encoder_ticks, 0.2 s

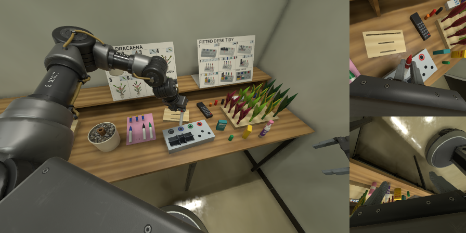R joints 97 54 -109 67 -72 33 16, 560 -453 132, 0 42 -91, -100 0 0, 110. L joints 104 34 -114 112 -52 -17 -19, 587 174 164, 45 -22 -86, -10 -97 20, 15. Torso joints 672. Base. Head 22 47. Camera 124 29 628, 63 25 -73, 37 -93 0
3147,2658,811,2809,1224,2424,2231,110,3237,2438,756,3323,1461,1849,1833,15,672,0,0,2048,2297,2583

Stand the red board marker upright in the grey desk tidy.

3144,2658,811,2808,1226,2424,2230,110,3205,2354,751,3324,1523,1658,1754,0,674,0,0,2048,2297,2582
